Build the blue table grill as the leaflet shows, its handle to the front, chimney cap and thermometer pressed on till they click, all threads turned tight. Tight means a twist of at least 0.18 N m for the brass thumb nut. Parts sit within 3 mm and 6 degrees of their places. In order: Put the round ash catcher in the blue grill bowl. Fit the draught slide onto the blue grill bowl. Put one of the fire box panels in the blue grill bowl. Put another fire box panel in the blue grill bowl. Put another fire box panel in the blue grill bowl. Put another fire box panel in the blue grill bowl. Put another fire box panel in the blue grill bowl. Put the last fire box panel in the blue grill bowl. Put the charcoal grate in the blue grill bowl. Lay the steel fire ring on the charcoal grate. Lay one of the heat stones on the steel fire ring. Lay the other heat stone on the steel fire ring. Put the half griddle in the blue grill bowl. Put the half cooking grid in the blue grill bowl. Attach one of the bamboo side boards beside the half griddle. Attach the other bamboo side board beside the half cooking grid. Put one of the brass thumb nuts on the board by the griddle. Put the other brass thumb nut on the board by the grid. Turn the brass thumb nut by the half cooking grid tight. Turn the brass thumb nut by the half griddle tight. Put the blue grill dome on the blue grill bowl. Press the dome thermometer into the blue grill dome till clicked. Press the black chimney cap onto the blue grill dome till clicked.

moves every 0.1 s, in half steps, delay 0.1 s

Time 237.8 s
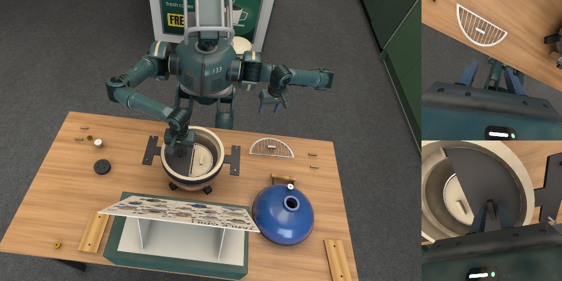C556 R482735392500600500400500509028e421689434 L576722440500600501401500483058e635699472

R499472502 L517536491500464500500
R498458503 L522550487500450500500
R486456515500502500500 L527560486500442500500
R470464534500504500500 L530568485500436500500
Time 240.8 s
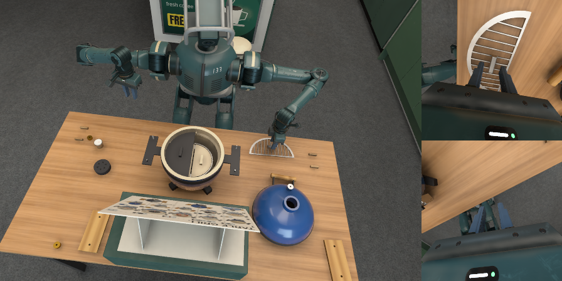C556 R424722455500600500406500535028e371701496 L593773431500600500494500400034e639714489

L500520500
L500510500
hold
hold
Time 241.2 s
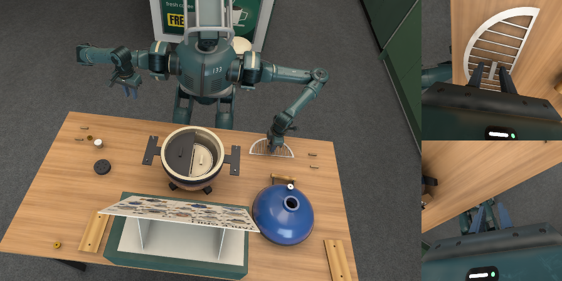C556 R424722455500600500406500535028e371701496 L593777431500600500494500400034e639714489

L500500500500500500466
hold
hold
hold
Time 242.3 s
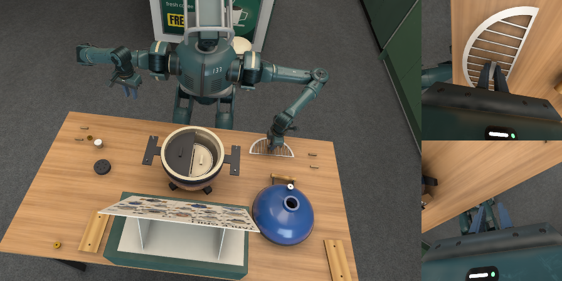C556 R424722455500600500406500535028e371701496 L593777431500600501494501400012e639714489

L495464497500502500500
L484450492500508500500
L469438486500518500500
L449426476500528500500
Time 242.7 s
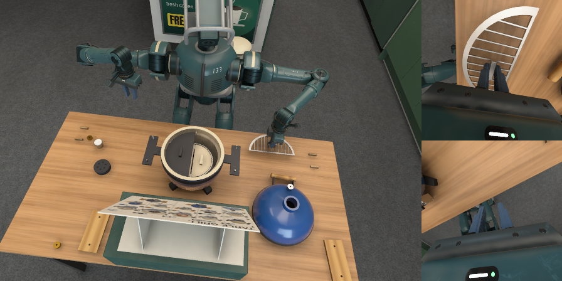C556 R424722455500600500406500535028e371701496 L589766429500600500487500401012e639712485

L435418468500534500500
L431416468498538499500
L427414466498540499500e470442414
L427414466500540500500
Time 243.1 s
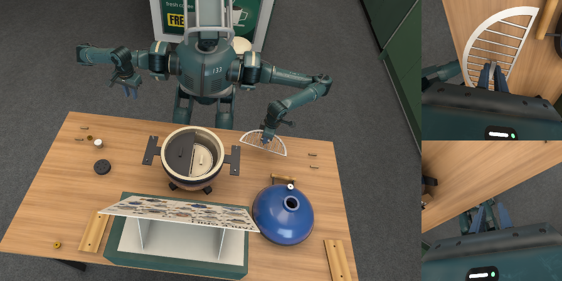C556 R424722455500600500406500535028e371701496 L574748422500600500460500408012e634702466

L427416466500540500500
L426416464500540500500
L426420464498540499500
L422430462497542501500
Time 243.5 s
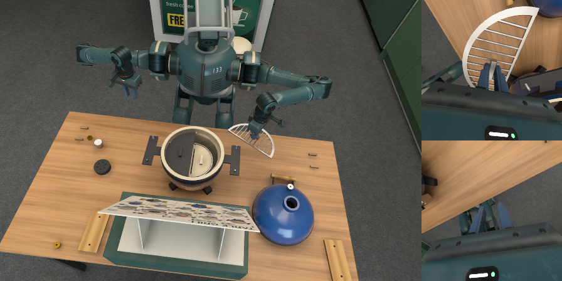C556 R424722455500600500406500535028e371701496 L558730414500600500433501425012e622689449

L414444460499546502500e427452439
L407462456500550500500
L401476452498554499500
L397484450498556499500
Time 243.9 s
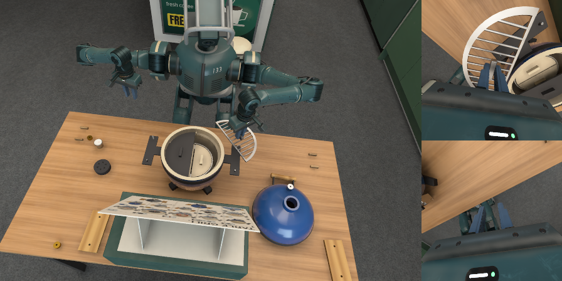C556 R424722455500600500406500535028e371701496 L537721404500600500410500456012e603681435

L398488448497556501500
L402494450499554502500
L410500455500550500500e407498468
L430510465498538499500e427502477
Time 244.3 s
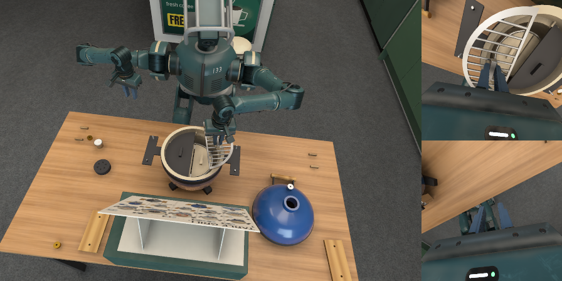C556 R424722455500600500406500535028e371701496 L518720394500600501400500492012e587681426

L454518475497526501500e455508485
R500500500 L478522487
L494518494500504500500
L500508500
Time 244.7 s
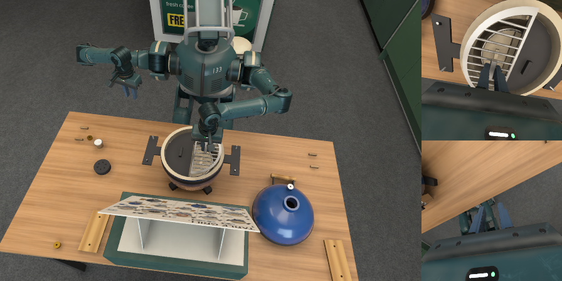C556 R424722455500600500406500535028e371701496 L509724390500600500400500509012e575682422

L502502501
hold
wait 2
L500498500
L500502500500498500500
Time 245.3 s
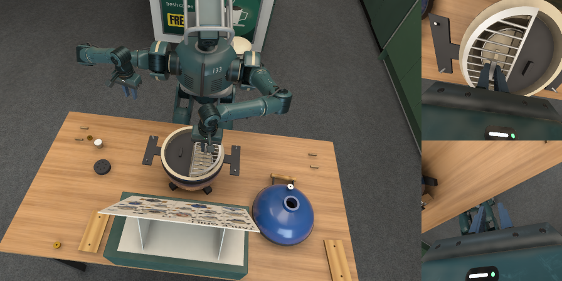C556 R424722455500600500406500535028e371701496 L509725390500600500400500509012e575683422

L500506500
L500506500
L497504501501500498500
L497504501
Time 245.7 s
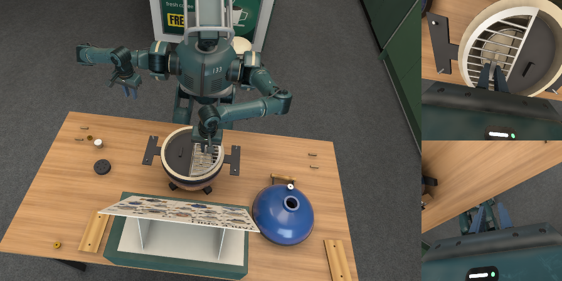C556 R424722455500600500406500535028e371701496 L509726390500600501400500509012e575683422

L499506502
L500508500
L500508500
L500508500
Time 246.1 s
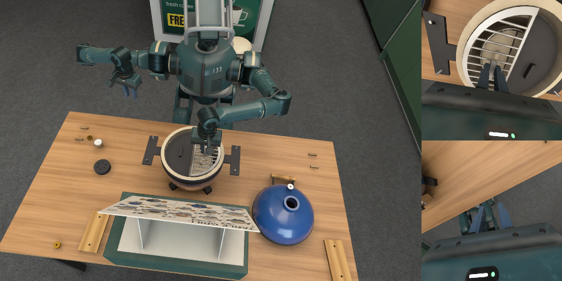C556 R424722455500600500406500535028e371701496 L509728390501600501400501509012e575684421

L502510501
L502510501
L500508500
L500508500
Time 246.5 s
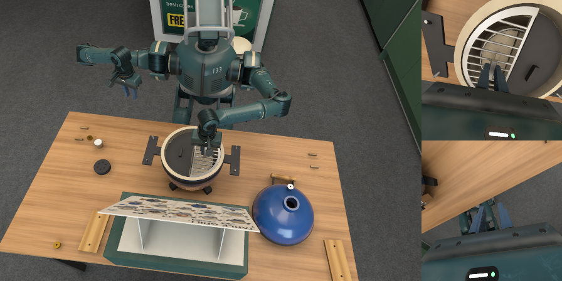C556 R424722455500600500406500535028e371701496 L509731390501600501400501509012e576685421

L500508500
L500508500
L500508500
L500508500
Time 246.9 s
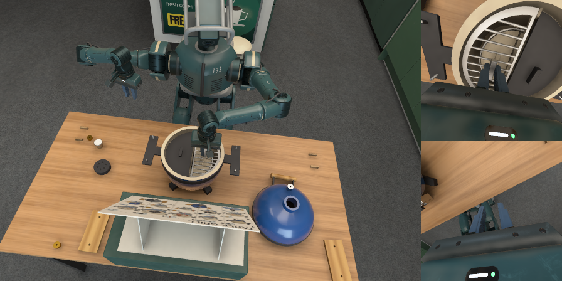C556 R424722455500600500406500535028e371701496 L509733390501600501400501509012e576686421

L500508500
L499508502
L499508502
hold
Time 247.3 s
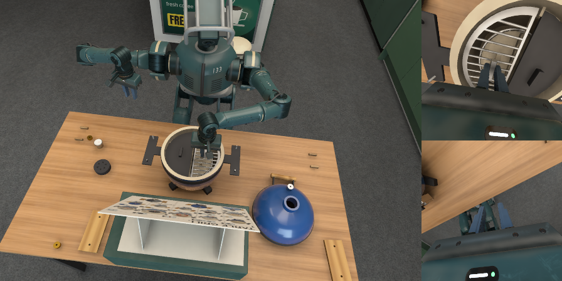C556 R424722455500600500406500535028e371701496 L509735390501600501400501509012e576687421

L500498500
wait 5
L500500500498500499516
hold
hold
